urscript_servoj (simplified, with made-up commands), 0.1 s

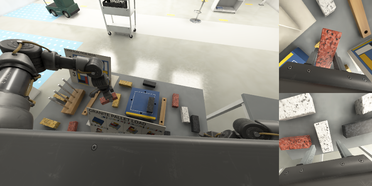R joints 60 77 -121 141 -47 -48 -121, 161 -393 72, -1 0 -100, 98 -22 0, 68. L joints 86 33 -114 113 -67 -13 107, 438 235 114, 0 0 -100, 88 48 0, 45. Torso joints 846. Base. Camera 118 3 726, 52 2 -86, 4 -100 0
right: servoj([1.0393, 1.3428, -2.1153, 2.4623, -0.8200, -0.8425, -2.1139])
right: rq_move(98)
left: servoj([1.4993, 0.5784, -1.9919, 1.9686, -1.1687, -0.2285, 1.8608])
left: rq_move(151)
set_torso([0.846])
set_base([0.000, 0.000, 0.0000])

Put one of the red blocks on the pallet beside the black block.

right: servoj([1.0513, 1.3440, -2.1263, 2.4669, -0.8208, -0.8422, -2.1080])
left: servoj([1.5028, 0.4349, -1.9754, 1.9803, -1.1975, -0.2254, 1.8629])
left: rq_move(174)
set_torso([0.845])
set_base([0.000, 0.000, -0.0002])
